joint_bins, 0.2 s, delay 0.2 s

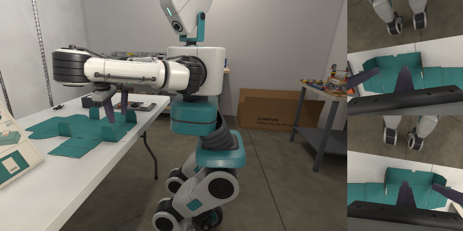R joints 88 37 -87 109 -87 78 -108, 419 -63 822, 0 26 -97, 0 97 26, 0. L joints 98 36 -99 110 -81 70 -109, 419 62 826, 0 -26 -97, 0 97 -26, 0. Torso joints 246. Base. Camera -34 842 1157, 19 -92 -33, -98 -21 2

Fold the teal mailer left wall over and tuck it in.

127 128 128 125 129 127 140 0 129 127 126 136 124 128 137 0 128 128 128 128
